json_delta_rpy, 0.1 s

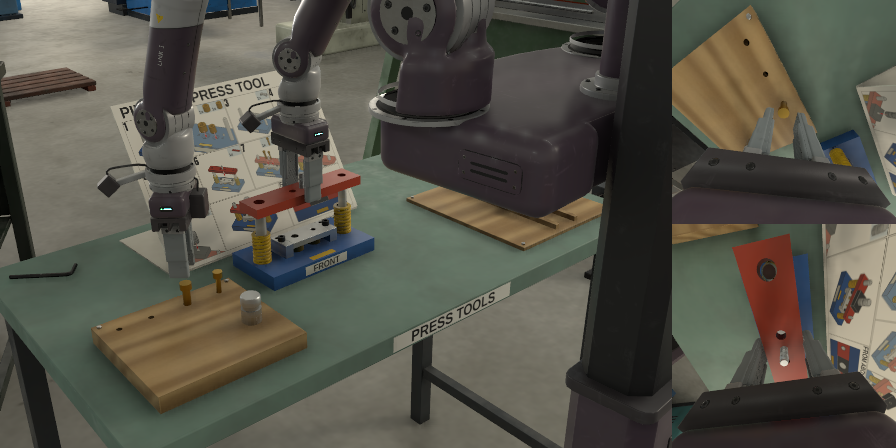R 466 38 105, 1 1 -100, 100 -4 1, 50. L 439 295 68, -1 0 -100, 72 -69 -1, 30. Base. Camera -466 813 594, 67 -61 -42, -68 -73 -2

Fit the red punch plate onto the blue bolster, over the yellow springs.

{"right": {"position": {"x": -0.5, "y": -0.3, "z": -5.2}, "grip": 0.42}}
